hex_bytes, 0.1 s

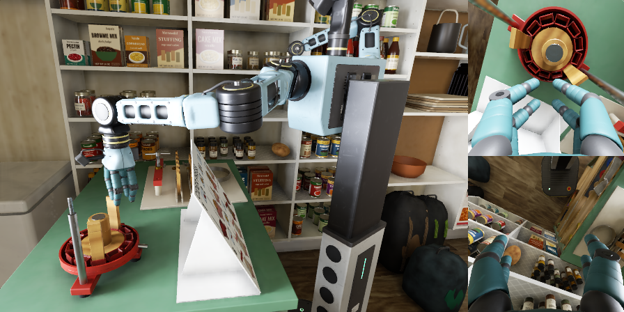R 270 148 1308, 0 100 0, -81 0 -59, 112, tips 19 -66 131, 19 66 131, -19 66 131, -19 -66 131. L -278 329 649, 1 100 -2, -60 2 80, 19, tips 18 17 131, 19 -18 131, -19 -17 131, -19 17 131. Base. Camera 507, 1 31 95, 100 -3 0

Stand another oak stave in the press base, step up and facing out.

80080080080080080000080080080080080080080080080080080080071C8948177F6804719D4F800800800800800800800800800800800800800800800
